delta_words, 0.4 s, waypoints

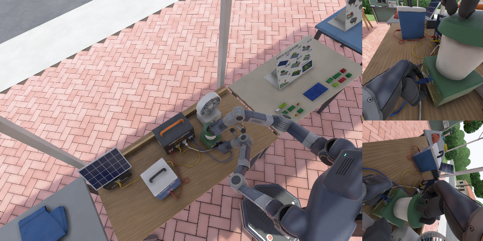R 72 1217 584, -29 89 35, -76 1 -65, 1, tips 15 35 124, 16 58 125, 7 43 74, -10 40 66, -21 39 60. L 94 1393 559, -40 78 49, 79 2 62, 2, tips 16 -34 107, 19 -55 109, 7 -45 63, -11 -43 56, -22 -41 51. Base. Camera 1426, -11 87 49, 99 13 0

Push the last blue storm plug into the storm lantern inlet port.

R left 1 down 10 away 2 tipaway 0t504501500i500501500m500499500r500500500l500500500 L right 2 down 1 near 3 tipaway 0 close 2t505478485i506525481m500500500r500500500l500500500 B500500500
